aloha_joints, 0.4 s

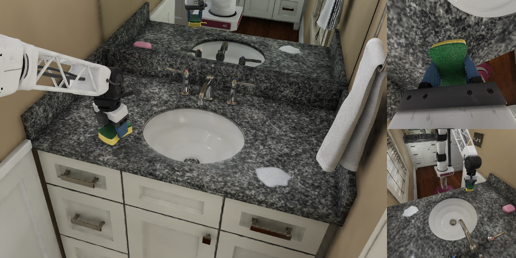R joints -1 19 19 86 -5 47 25, 950 13 987, 16 -5 -99, -35 -94 -1, 48. Camera 106 -446 1730, 77 19 -62, 28 -96 5
[-0.026, 0.327, 0.332, 1.504, -0.080, 0.817, 0.434, 0.51]

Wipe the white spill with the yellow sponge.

[0.075, 0.335, 0.336, 1.491, -0.119, 0.837, 0.608, 0.48]
